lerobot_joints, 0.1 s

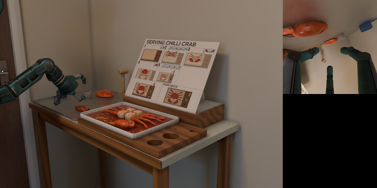R joints 5 -13 131 -7 -79 -53, 473 14 102, 84 35 -41, 6 70 72, 68, tips 0 -42 153, 36 21 153, -36 21 153. Torso joints 712. Base. Camera -384 -1147 434, 72 64 -25, 66 -75 -2
{"j1.pos": 5.0, "j2.pos": -13.3, "j3.pos": 131.1, "j4.pos": -7.4, "j5.pos": -79.3, "j6.pos": -52.9, "grip.pos": 46, "thumb_x.pos": 0.0, "thumb_y.pos": -42.3, "thumb_z.pos": 152.7, "index_x.pos": 36.5, "index_y.pos": 21.1, "index_z.pos": 152.9, "middle_x.pos": -36.4, "middle_y.pos": 21.0, "middle_z.pos": 152.6, "t1.pos": 711.6, "forward.pos": 0.0, "left.pos": 0.0, "turn_left.pos": 0.0}

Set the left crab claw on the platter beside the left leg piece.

{"j1.pos": 5.8, "j2.pos": -10.0, "j3.pos": 131.2, "j4.pos": -8.0, "j5.pos": -82.9, "j6.pos": -67.4, "grip.pos": 46, "thumb_x.pos": 0.0, "thumb_y.pos": -42.6, "thumb_z.pos": 153.0, "index_x.pos": 36.8, "index_y.pos": 21.1, "index_z.pos": 152.9, "middle_x.pos": -36.5, "middle_y.pos": 21.5, "middle_z.pos": 152.7, "t1.pos": 711.5, "forward.pos": -0.2, "left.pos": 0.0, "turn_left.pos": 0.0}
